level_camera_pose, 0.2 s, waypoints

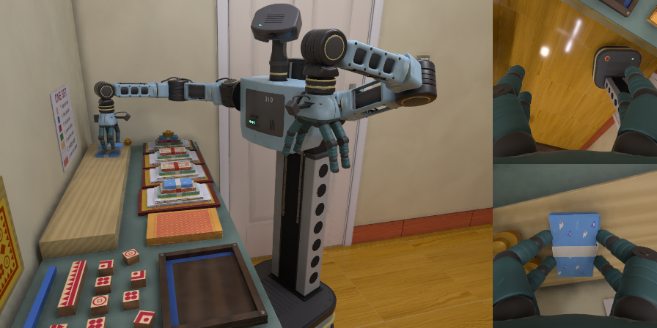R -559 424 1393, 0 100 0, 7 0 -100, 48, tips 19 -32 131, 19 31 131, -19 32 131, -19 -32 131. L 148 237 706, 0 100 0, -64 0 77, 112, tips 19 66 131, 19 -66 131, -19 -66 131, -19 66 131. Base. Camera 472, 0 34 94, 100 -1 0
R360606598500600500507500400048t500500500i500500500m500500500r500500500 L537559427500600500436500577112t500500500i500500500m500500500r500500500 B500500500

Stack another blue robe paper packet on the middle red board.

R372602593500600500510500400033t500505499i500491498m500491498r500508498
